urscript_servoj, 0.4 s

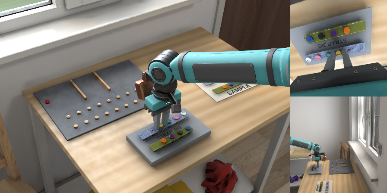R joints -2 -7 121 0 66 20, 553 21 53, 0 0 -100, 30 95 0, 22. Base. Camera 91 809 923, 43 -64 -64, -81 -59 4
servoj([-0.0413, -0.1287, 2.1099, 0.0021, 1.1542, 0.3432])
rq_move(203)
set_base([0.000, 0.000, 0.0000])

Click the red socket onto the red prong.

servoj([-0.0579, -0.0919, 2.0096, 0.0019, 1.2192, 0.3866])
